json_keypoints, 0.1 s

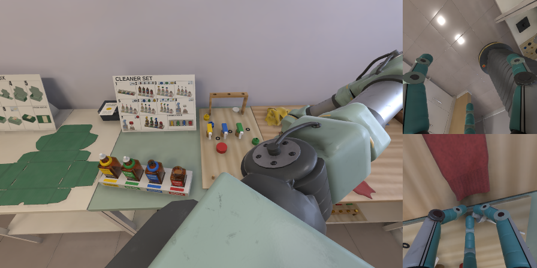R 59 -607 29, 0 1 -100, 9 100 1, 15, tips 0 -15 147, 14 8 147, -13 8 147. L 304 429 349, 0 0 -100, 50 -87 0, 142, tips 0 82 147, 71 -41 147, -71 -41 147. Base. Head -52 47. Camera 71 -63 660, 42 -53 -74, -79 -61 0
{"right": {"points": [59.1, -607.7, 148.8, 57.6, -624.5, 28.7, 60.8, -589.7, 28.9], "thumb": [0.0, -15.2, 146.6], "index": [13.5, 7.9, 146.8], "middle": [-13.4, 7.9, 146.9]}, "left": {"points": [304.3, 428.8, 468.8, 344.2, 358.5, 348.6, 263.2, 498.9, 348.9], "thumb": [0.0, 82.0, 146.6], "index": [71.1, -41.0, 146.5], "middle": [-71.1, -41.0, 146.5]}, "base": [0.0, 0.0, 0.000], "head": [-0.909, 0.826]}

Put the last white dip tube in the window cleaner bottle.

{"right": {"points": [60.2, -603.4, 148.2, 58.7, -620.0, 28.1, 61.8, -585.7, 28.3], "thumb": [0.0, -15.9, 146.6], "index": [13.4, 7.6, 146.9], "middle": [-13.5, 7.6, 146.9]}, "head": [-0.907, 0.826]}
